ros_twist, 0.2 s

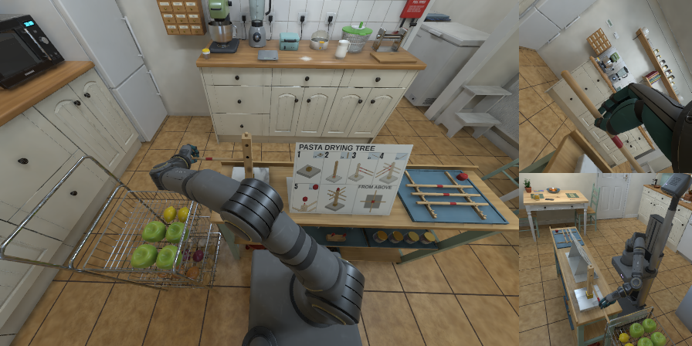R 482 430 187, 47 -11 -88, 88 8 46, 6, tips 12 30 104, 17 49 105, 3 47 105. Base. Camera 15 162 687, 62 2 -78, 3 -100 0

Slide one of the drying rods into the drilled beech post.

twist: {linear: {x: 0.002, y: -0.120, z: 0.001}, angular: {x: 0.00, y: 0.00, z: 0.00}}
gripper: {position: 0.000}
thumb: {thumb_x: 0.000, thumb_y: 0.000, thumb_z: 0.000}
index: {index_x: -0.002, index_y: 0.008, index_z: 0.002}
middle: {middle_x: -0.001, middle_y: -0.004, middle_z: -0.007}
cmd_vel: {linear: {x: 0.000, y: 0.000}, angular: {z: 0.00}}
